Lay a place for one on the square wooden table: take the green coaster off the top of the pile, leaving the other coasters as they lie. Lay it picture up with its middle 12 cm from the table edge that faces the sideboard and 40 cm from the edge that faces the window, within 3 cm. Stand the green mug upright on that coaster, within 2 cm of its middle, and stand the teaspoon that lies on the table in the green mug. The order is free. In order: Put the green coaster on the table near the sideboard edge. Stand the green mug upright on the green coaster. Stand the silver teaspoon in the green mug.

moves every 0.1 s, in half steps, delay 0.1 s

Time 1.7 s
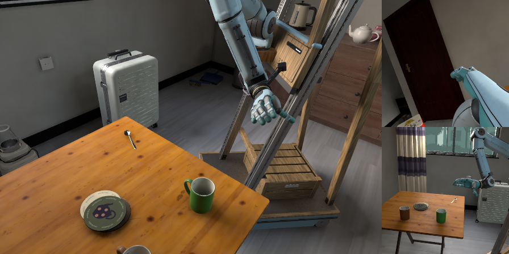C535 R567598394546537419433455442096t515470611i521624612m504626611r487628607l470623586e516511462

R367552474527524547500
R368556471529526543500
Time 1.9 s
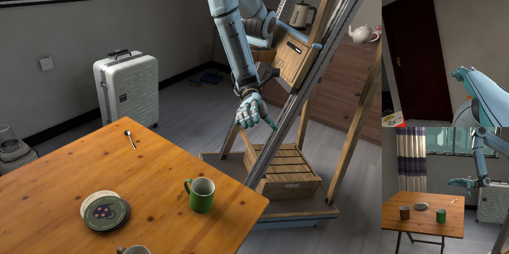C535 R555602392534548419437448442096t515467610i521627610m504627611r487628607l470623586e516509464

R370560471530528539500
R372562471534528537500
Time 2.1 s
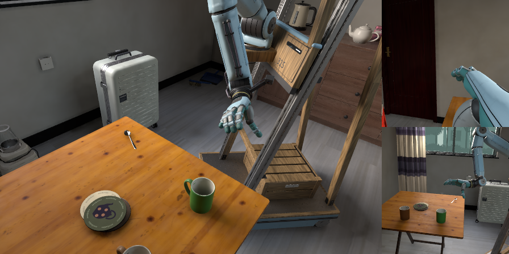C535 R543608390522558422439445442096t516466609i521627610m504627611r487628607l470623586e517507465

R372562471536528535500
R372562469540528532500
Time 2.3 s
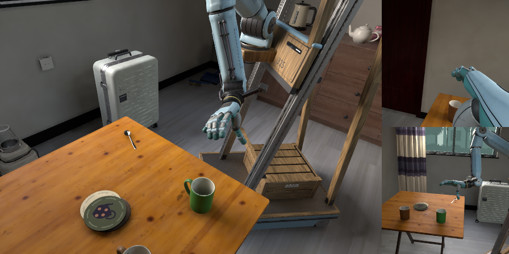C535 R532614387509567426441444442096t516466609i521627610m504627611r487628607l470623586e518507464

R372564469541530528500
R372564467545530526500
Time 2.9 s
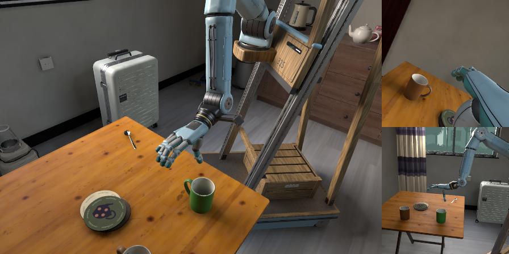C535 R497632380476588459439453436096t516466609i521627610m504627611r487628607l470623586e523512457

R382570468556522514500
R396564468552518513500
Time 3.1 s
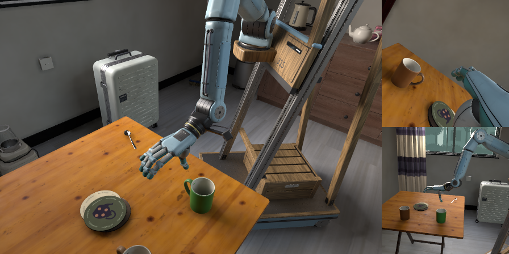C535 R485638378468592475436460434096t516466609i521627610m504627611r487628607l470623586e527517452

R409558471549514511500
R417554470547512509500
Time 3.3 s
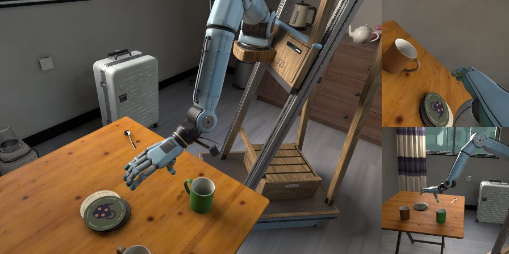C535 R475644376464593492433469432096t516466609i521627610m504627611r487628607l470623586e531523447

R421550472543508508500e509608467
R425550472541508508500e467618489
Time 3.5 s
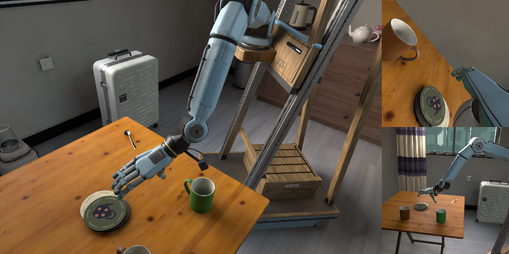C535 R467649374462592507431477431096t516466609i521627610m504627611r487628607l470623586e536532442

R427550475541506506500
R429550479541508506500
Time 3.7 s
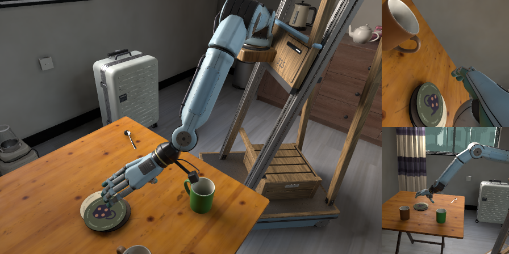C535 R461653372460590519430484430096t516466609i521627610m504627611r487628607l470623586e534541440

R445538490532506503500
R468520497520504502500
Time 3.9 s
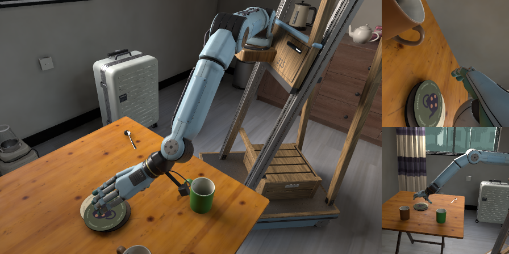C535 R455657370459586530429491430096t516466609i521627610m504627611r487628607l470623586e528553441

R486504501508500501500
hold
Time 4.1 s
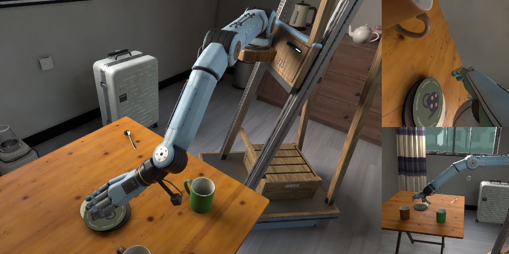C535 R451660370460583538428496431096t516466609i521627610m504627611r487628607l470623586e525563442

hold
hold
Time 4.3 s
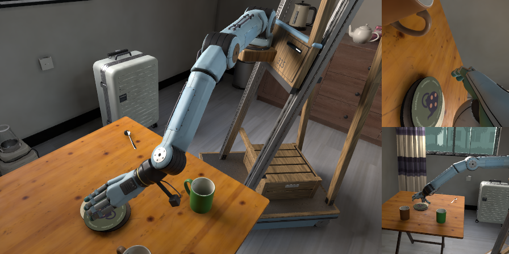C535 R450660370460583539428497431096t516466609i521627610m504627611r487628607l470623586e525564443

hold
hold
R502494502
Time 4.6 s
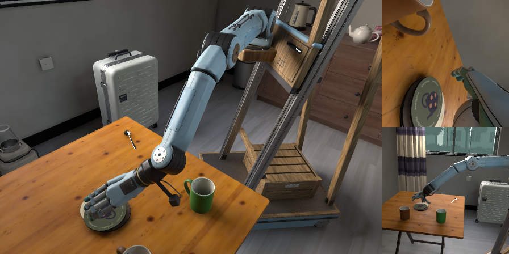C535 R450661370459583538428497431096t516466609i521627610m504627611r487628607l470623586e525564443

R504492502
hold
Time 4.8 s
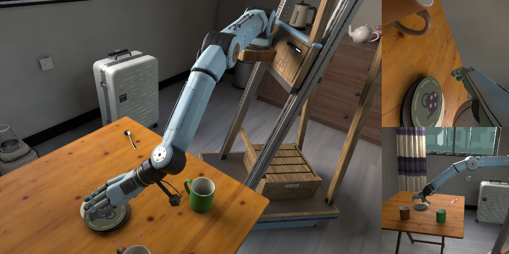C535 R450660370459583538428497431096t516466609i521627610m504627611r487628607l470623586e525563443

hold
hold
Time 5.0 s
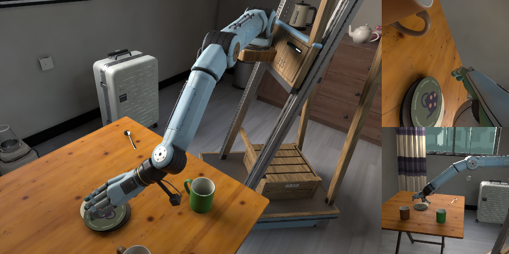C535 R451660370459583538428497431096t516466609i521627610m504627611r487628607l470623586e525563442

R486512503500498500500
R470528505500494500500
R455546509500492500500
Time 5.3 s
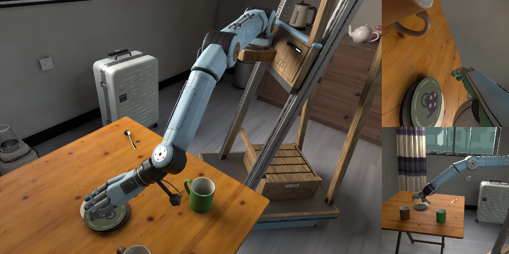C535 R450660370459583538428497430096t516466609i521627610m504627611r487628607l470623586e525563443

R449550509500492500500
R455550509500492500500
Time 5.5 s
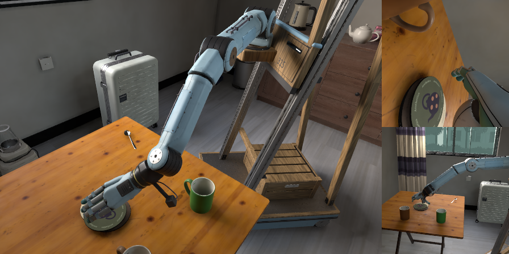C535 R447664370458583538430497429096t516466609i521627610m504627611r487628607l470623586e523568444

R466546505498494500500
R480540504
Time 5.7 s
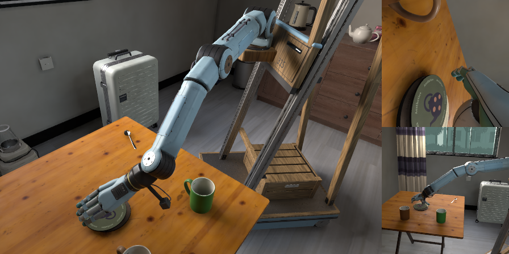C535 R442669371458583537432498427096t516466609i521627610m504627611r487628607l470623586e521576446

R490534501
R496522502
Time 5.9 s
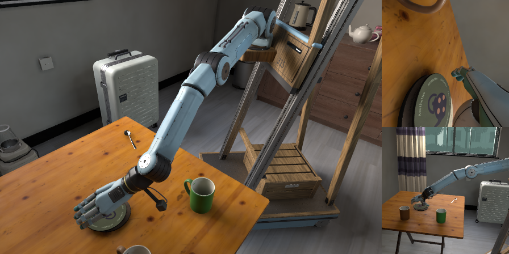C535 R440672371457583536433497426096t516466609i521627610m504627611r487628607l470623586e520583448

R498510502
hold
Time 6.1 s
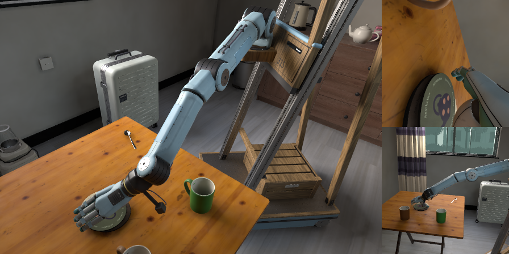C535 R440675371457583536433497426096t516466609i521627610m504627611r487628607l470623586e521588449

hold
hold
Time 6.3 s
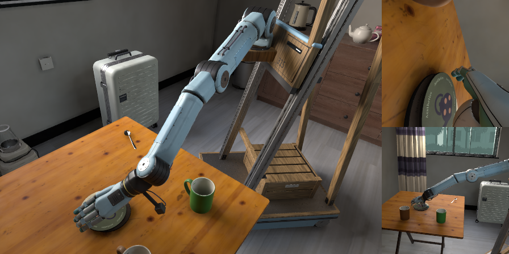C535 R439676371457583536433497426096t516466609i521627610m504627611r487628607l470623586e521589449

Rt500503502i500497502m500497502r500498502l501498502
Rt500506505i500494505m500494505r500494505l502495505
Rt500510507i500491507m500491507r500491507l502493508
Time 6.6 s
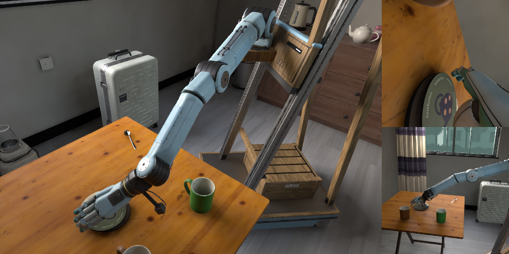C535 R440676371457583536433497426096t515467610i521627610m504627612r487628607l470623587e521589449

Rt500511507i500489508m500490508r500489508l501491508
Rt500506504i500491506m500492505r500489507l501491508
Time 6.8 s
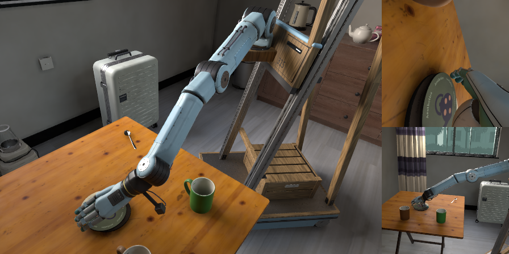C535 R440676371457583536433497426096t515471613i521622614m504622616r487623612l471619591e521589449

Rt500498498i500500499m500501498r500496503l500497503
Ri500500499
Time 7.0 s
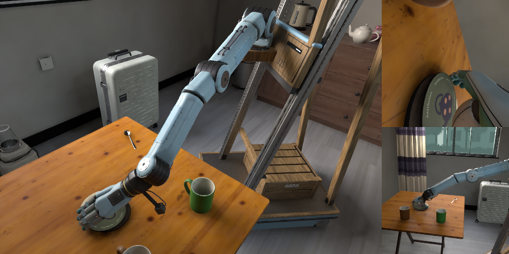C535 R440675371457583536433497426096t515474615i521618617m504616620r487616616l472611597e521589449

Rt500499499i500498500m500501499
Rt500504502i500495503m500497502r500497502l500498502
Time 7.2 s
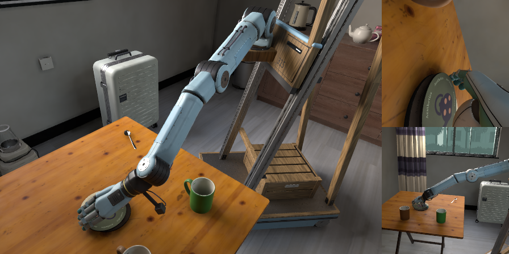C535 R440676371457583535433497426096t515472614i521618616m504618618r487615617l472611597e521589449

hold
R502496502
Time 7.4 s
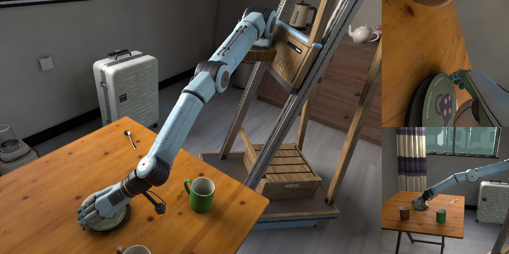C535 R440676371457583535433497426096t515473614i521618617m504617618r487615617l472611597e521589449

R502496502t500503501i500495502m500498501r500498501l500498501
R500494502i500494503r500498501
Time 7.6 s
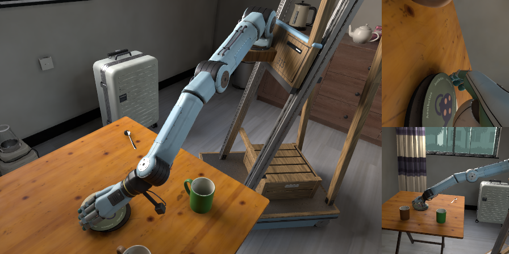C535 R440676371457583535433497426096t515475615i521618617m504616619r488612619l472609599e521589449

R500494502
R500492502i500495503
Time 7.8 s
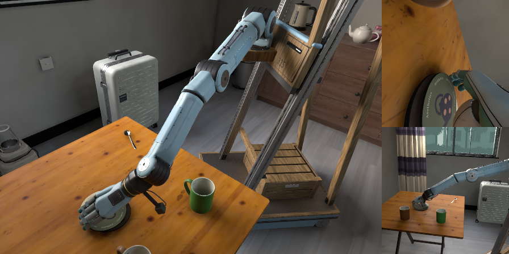C535 R440675371457583535433497426096t515476616i521618617m504615620r488611620l472608600e521588449

R502488502
R502480502
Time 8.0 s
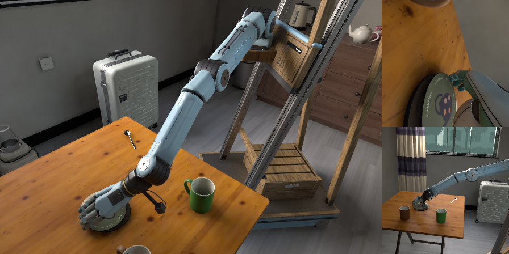C535 R440675371457583535433497426096t515476616i521618617m504614620r488610620l472608600e521588449

R500466502
R500454500
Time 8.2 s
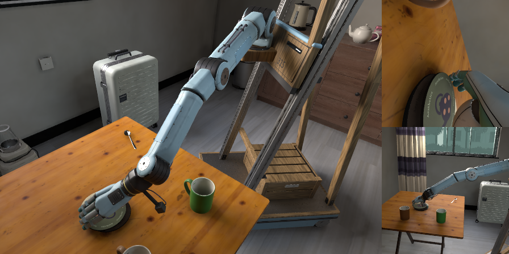C535 R440674371457583536433497426096t515476616i521618618m504614620r488610620l472608600e521585449

R500446502
R502446502
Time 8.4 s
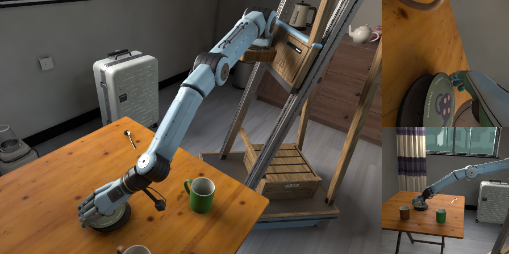C535 R439671371457583535433497426096t515476616i521618618m504614620r488610620l472608600e520580448

R502452502e501440490
R502462502
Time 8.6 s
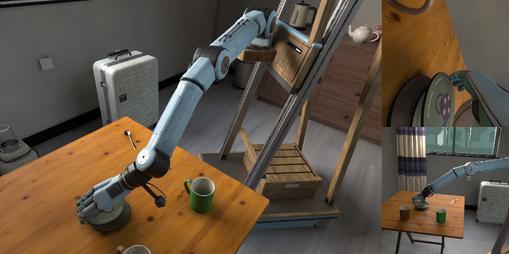C535 R439667371457583535433497426096t515476616i521618618m504614620r488610620l472608600e519574447

R502474500
hold
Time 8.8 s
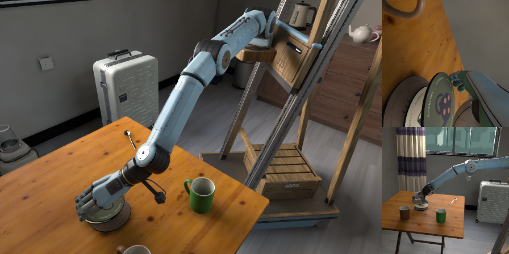C535 R440663371457583535433497426096t515476616i521618618m504614620r488610620l472608600e519570446

hold
hold
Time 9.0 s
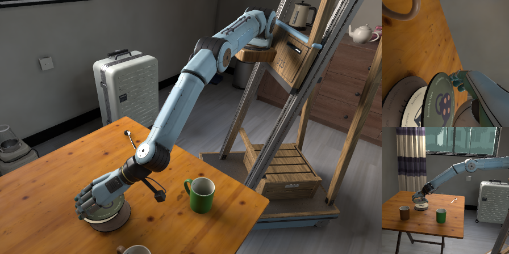C535 R439662371457583535433497426096t515476616i521618618m504614620r488610620l472608600e519568446

R518494522500494500500
R535492545500490500500
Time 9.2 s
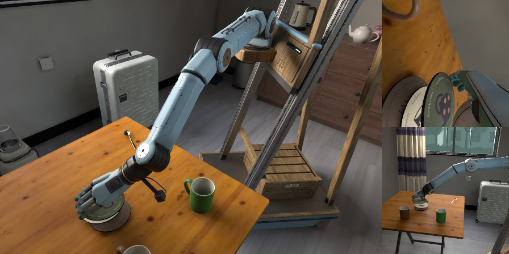C535 R440662371457583535433497426096t515476616i521618618m504614620r488610620l472608600e519568446

R556486573500484502500
R566486594500482500500
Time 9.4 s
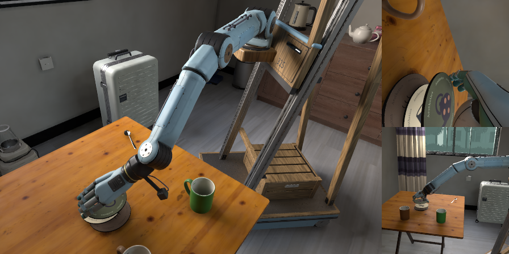C535 R442662373456583534435497424096t515476616i521618618m504614620r488610620l472608600e521562445

R573486607502482500500
R572490613502482498500t501500500i499493502
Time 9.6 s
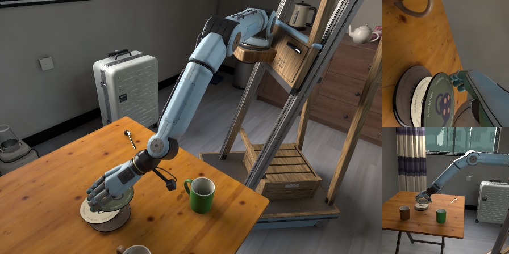C535 R447661380453583531439496421096t515476616i521618618m504614620r488610620l472608600e526550442

R574496615502482498500
R579500619502480498500
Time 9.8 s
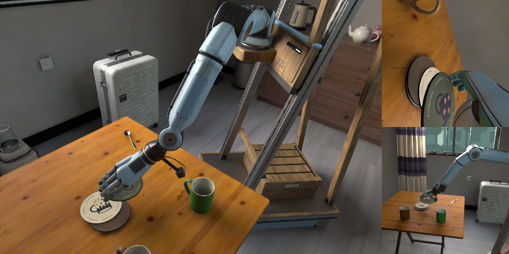C535 R453660389451582529444496417096t515476616i521618618m504614620r488610620l472608600e532541441

R587504618500478498500
R591508619500478498500t498501501
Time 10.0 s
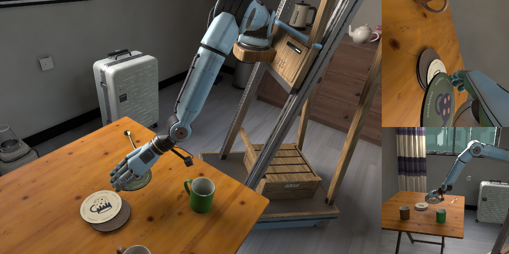C535 R458660399450582527448497415096t516476615i521617617m504614620r488610620l472608600e531534443

R591514617500476498500e452460541
R589518618500476498500
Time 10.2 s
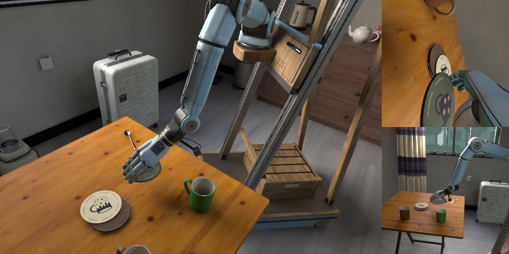C535 R466660409449582524454497411096t516476616i521617617m504614620r488610620l472608600e527528447

R582528608500478498500
R570544593500482498500
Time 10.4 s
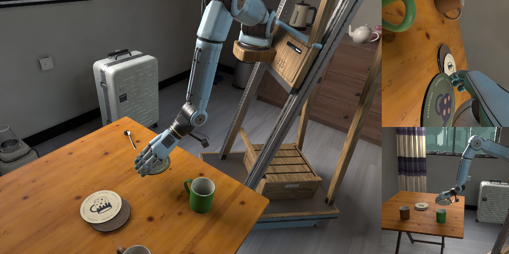C535 R473662419447583520461497408096t515476616i521617617m504614620r488610620l472608600e523525450

R549556567500488500500
R528564539
